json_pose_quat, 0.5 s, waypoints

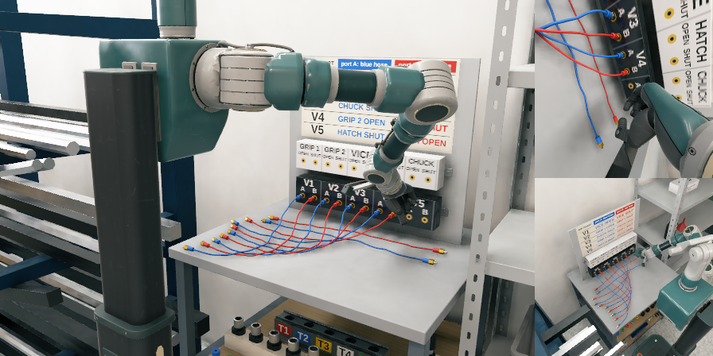R 610 -276 93, 19 -44 -88, 91 41 0, 6, tips 17 32 107, 18 63 108, 6 43 74, -10 40 66, -21 39 60. Base. Camera -651 -737 562, 78 57 -26, 59 -81 0
{"arm": {"position": [0.610, -0.276, 0.093], "rotation": [0.205, 0.527, 0.814, -0.136], "gripper": 0.006, "thumb": [0.017, 0.032, 0.107], "index": [0.018, 0.063, 0.108], "middle": [0.006, 0.043, 0.074], "ring": [-0.010, 0.040, 0.066], "little": [-0.021, 0.039, 0.060]}, "base": [0.000, 0.000, 0.000]}

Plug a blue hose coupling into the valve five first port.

{"arm": {"position": [0.597, -0.302, 0.070], "rotation": [0.177, 0.654, 0.715, -0.171], "thumb": [0.017, 0.031, 0.107], "index": [0.017, 0.062, 0.108], "ring": [-0.010, 0.041, 0.066]}}
